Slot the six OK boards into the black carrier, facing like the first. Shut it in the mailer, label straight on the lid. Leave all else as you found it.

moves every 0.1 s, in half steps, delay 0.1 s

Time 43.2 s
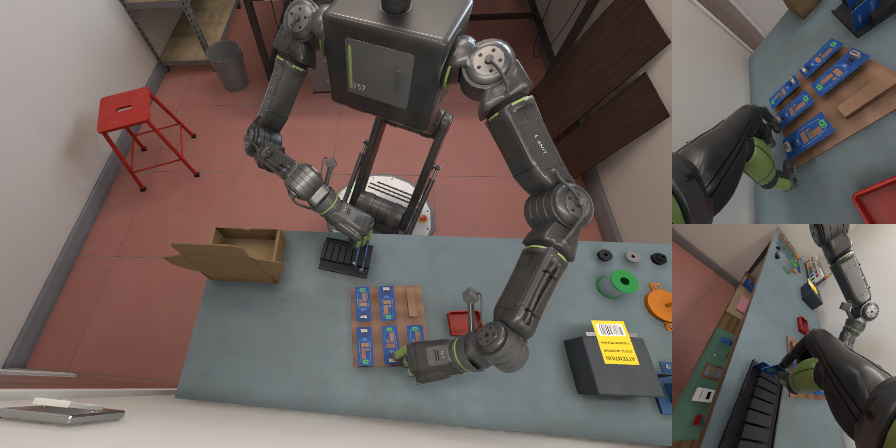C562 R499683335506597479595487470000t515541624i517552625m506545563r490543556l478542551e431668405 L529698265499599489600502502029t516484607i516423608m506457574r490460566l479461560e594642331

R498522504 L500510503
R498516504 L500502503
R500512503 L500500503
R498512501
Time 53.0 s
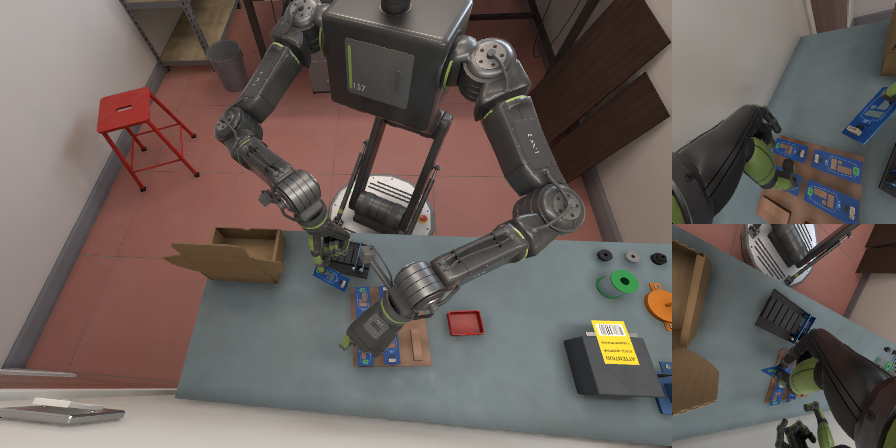C562 R479671315494571430551562560000t515540624i517551625m507545563r490543556l478542551e427637388 L500679279499599513577492563028t516483607i516423608m506457574r490460566l479461560e585635325

R524502534520550466500 L542518463478560500500
R523502533521550468500 L541518464480558499500
R525502532521552468500 L541518464480558499500
R525500532520552466500 L534526472483550500500
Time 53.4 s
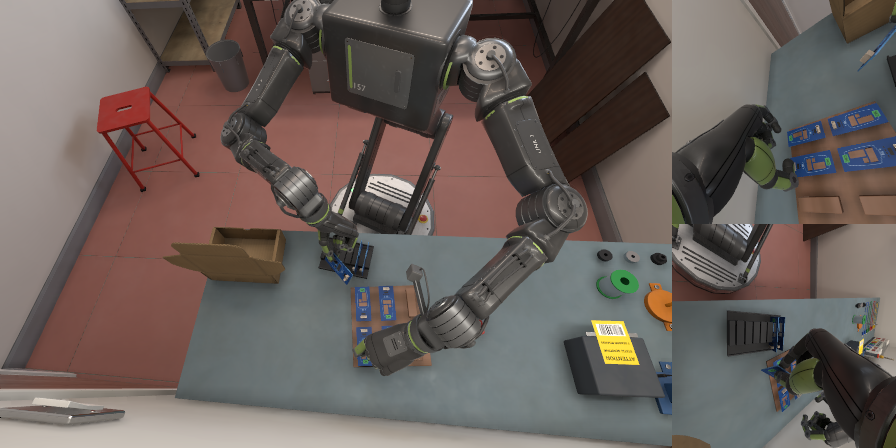C562 R484673322489584446583537541000t515540624i517551625m507545563r490543556l478542551e427644390 L509683270501600498597499525028t516483607i516423608m506457574r490460566l479461560e587637326

R523500533520552466500 L523536481488534501500
R523502533521552468500 L511534492493520500500
R520504532521550468500 L504522499
R520504532520548469500t502508498 L501508502
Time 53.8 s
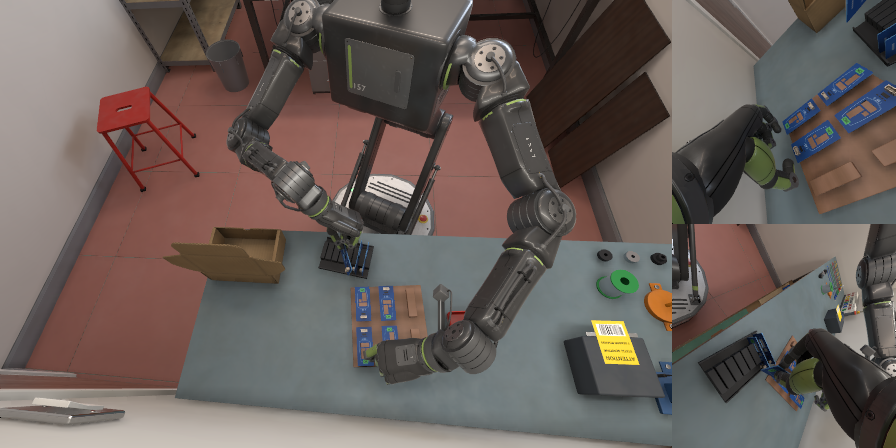C562 R490674329494593464599509508000t515540624i517551625m507545563r490543556l478542551e427652395 L514690265499600491600501502028t516483607i516423608m506457574r490460566l479461560e584640326

R520504532520548469500 L500502503
R517512527516540474500
R510524518510526483500
R504530509505514494500
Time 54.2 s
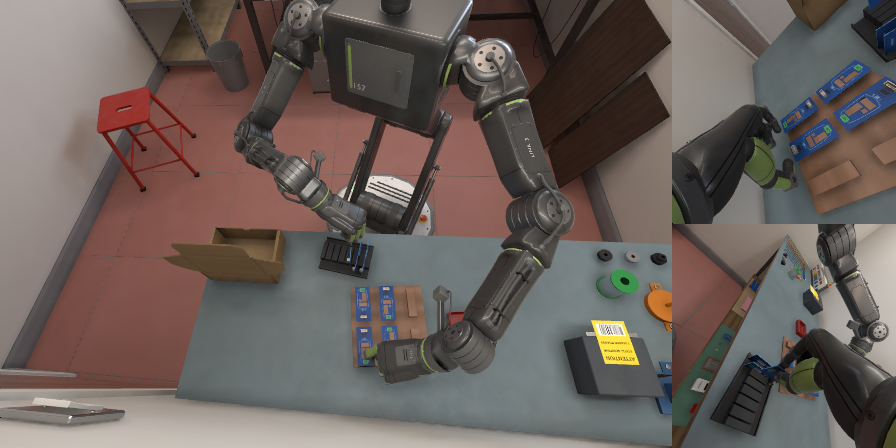C562 R494676335505597477596489476000t515540624i517551625m507545563r490543556l478542551e426661403 L514692265499600491600501502028t516483607i516423608m506457574r490460566l479461560e584641327

R501524504502504499500
R501514504
R500506503
hold
